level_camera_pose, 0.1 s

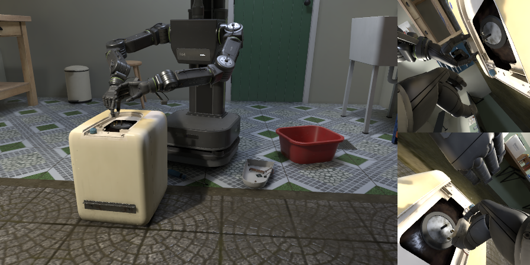R -353 346 1299, -3 100 -3, -18 -4 -98, 25, tips 13 13 104, 13 64 105, 5 38 53, -9 35 47, -18 35 43. L -295 267 1212, -51 26 -82, 85 -2 -53, 45, tips 13 -11 105, 18 -68 106, 3 -68 105, -10 -69 102, -23 -70 91. Base. Camera 779, 0 31 95, 100 0 0
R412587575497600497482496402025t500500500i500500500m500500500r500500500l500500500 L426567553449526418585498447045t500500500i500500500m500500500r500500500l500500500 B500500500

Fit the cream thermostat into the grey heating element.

R412588575497600499481498402010t502522495i502478494
